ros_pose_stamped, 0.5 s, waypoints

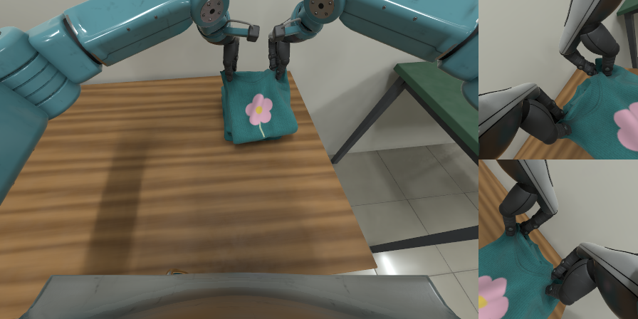R 644 -100 172, 0 0 -100, 95 32 0, 5, tips 15 27 124, 21 46 124, 5 46 125. L 637 23 172, 0 0 -100, -98 19 0, 2, tips 17 -28 124, 21 -44 124, 4 -44 124. Base. Head 0 58. Camera 171 0 465, 53 0 -85, 0 -100 0
right_pose: {position: {x: 0.6440, y: -0.0998, z: 0.1723}, orientation: {x: 0.584, y: 0.812, z: 0.000, w: 0.002}}
right_gripper: {position: 0.0046}
right_thumb: {thumb_x: 0.0152, thumb_y: 0.0266, thumb_z: 0.1238}
right_index: {index_x: 0.0214, index_y: 0.0462, index_z: 0.1242}
right_middle: {middle_x: 0.0046, middle_y: 0.0462, middle_z: 0.1251}
left_pose: {position: {x: 0.6366, y: 0.0234, z: 0.1722}, orientation: {x: -0.635, y: 0.772, z: 0.001, w: 0.000}}
left_gripper: {position: 0.0019}
left_thumb: {thumb_x: 0.0166, thumb_y: -0.0275, thumb_z: 0.1241}
left_index: {index_x: 0.0209, index_y: -0.0443, index_z: 0.1236}
left_middle: {middle_x: 0.0040, middle_y: -0.0445, middle_z: 0.1243}
base: {forward: 0.0000, left: 0.0000, turn_left: 0.000}
head: {pan: 0.001, tilt: 1.014}

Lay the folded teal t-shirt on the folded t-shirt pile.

right_pose: {position: {x: 0.6881, y: -0.0884, z: 0.1255}, orientation: {x: 0.596, y: 0.803, z: -0.001, w: 0.000}}
right_gripper: {position: 0.0000}
right_thumb: {thumb_x: 0.0188, thumb_y: 0.0614, thumb_z: 0.1098}
right_index: {index_x: 0.0175, index_y: 0.0256, index_z: 0.1126}
right_middle: {middle_x: 0.0051, middle_y: 0.0355, middle_z: 0.1184}
left_pose: {position: {x: 0.6835, y: 0.0359, z: 0.1255}, orientation: {x: -0.623, y: 0.782, z: 0.000, w: 0.002}}
left_gripper: {position: 0.0000}
left_thumb: {thumb_x: 0.0188, thumb_y: -0.0623, thumb_z: 0.1100}
left_index: {index_x: 0.0180, index_y: -0.0250, index_z: 0.1128}
left_middle: {middle_x: 0.0054, middle_y: -0.0361, middle_z: 0.1190}
base: {forward: 0.0000, left: 0.0001, turn_left: 0.000}
